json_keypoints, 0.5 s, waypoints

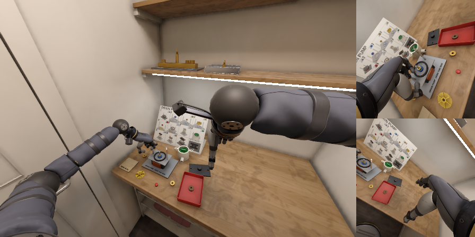R 440 35 382, 0 0 -100, 100 0 0, 96, tips 15 -12 123, 21 106 124, 4 106 125, -13 107 122, -28 104 102. L 551 394 152, 0 0 -100, -76 65 0, 17, tips 17 -25 106, 17 -69 108, 6 -43 74, -10 -40 66, -21 -39 60. Base. Camera 134 35 654, 81 33 -48, 38 -93 0
{"right": {"points": [439.8, 34.9, 502.4, 381.6, 35.0, 382.5, 497.6, 35.0, 382.4], "thumb": [14.9, -12.1, 123.1], "index": [21.1, 105.7, 124.2], "middle": [3.9, 106.3, 125.3], "ring": [-12.6, 106.7, 121.6], "little": [-28.2, 104.4, 102.2]}, "left": {"points": [550.0, 393.6, 271.9, 536.5, 405.9, 151.9, 564.6, 382.2, 151.9], "thumb": [17.1, -24.5, 106.5], "index": [16.9, -69.2, 108.0], "middle": [6.4, -43.4, 74.4], "ring": [-9.7, -40.4, 66.0], "little": [-21.0, -39.3, 59.7]}, "base": [0.0, 0.0, 0.000]}

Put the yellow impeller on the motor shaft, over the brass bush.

{"right": {"points": [439.7, 34.8, 502.5, 381.8, 34.8, 382.4, 497.8, 34.8, 382.5], "thumb": [14.9, -12.0, 123.1]}, "left": {"points": [494.1, 430.6, 186.8, 478.3, 441.2, 66.9, 508.8, 420.1, 66.8], "thumb": [16.8, -24.6, 106.5], "index": [16.7, -69.1, 108.0], "middle": [6.3, -44.0, 74.3], "ring": [-9.7, -40.5, 65.6], "little": [-21.6, -39.4, 59.1]}}
